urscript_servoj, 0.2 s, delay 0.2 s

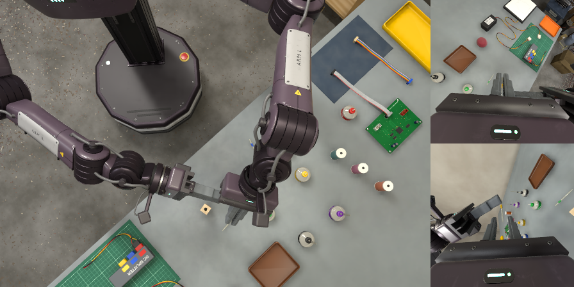R joints 60 -3 -58 65 -30 -6 -53, 609 287 211, 35 91 -23, 12 -28 -95, 24. L joints 85 58 -65 78 -72 3 -88, 659 316 222, 52 -35 -78, -35 -92 18, 4. Torso joints 719. Camera 607 281 994, -15 1 -99, 8 100 0
servoj([1.0482, -0.0481, -1.0045, 1.1426, -0.5187, -0.1087, -0.9296]) # right
rq_move(200) # right
servoj([1.4908, 1.0189, -1.1393, 1.3604, -1.2643, 0.0558, -1.5364]) # left
rq_move(246) # left
set_torso([0.719])

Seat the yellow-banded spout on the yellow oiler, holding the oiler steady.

servoj([1.0478, -0.0458, -1.0037, 1.1429, -0.5200, -0.1072, -0.9293]) # right
servoj([1.4878, 1.0172, -1.1401, 1.3590, -1.2614, 0.0545, -1.5382]) # left
rq_move(254) # left
